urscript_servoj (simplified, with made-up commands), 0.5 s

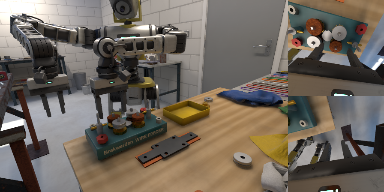R joints 106 45 -119 91 -78 73 11, 487 -250 111, 0 0 -100, 51 -86 0, 33. L joints 84 -2 -87 60 83 -90 -87, 498 -55 104, 0 0 -100, 51 -86 0, 74. Torso joints 395. Base. Camera 1008 39 327, -95 3 -32, 5 100 -5
right: servoj([1.8581, 0.7805, -2.0825, 1.5894, -1.3608, 1.2663, 0.1907])
right: rq_move(180)
left: servoj([1.4593, -0.0404, -1.5169, 1.0468, 1.4419, -1.5645, -1.5252])
left: rq_move(82)
set_torso([0.395])
set_base([0.000, 0.000, 0.0000])

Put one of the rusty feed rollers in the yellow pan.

left: servoj([1.4199, -0.0510, -1.5324, 1.0195, 1.4191, -1.5357, -1.5336])
left: rq_move(120)
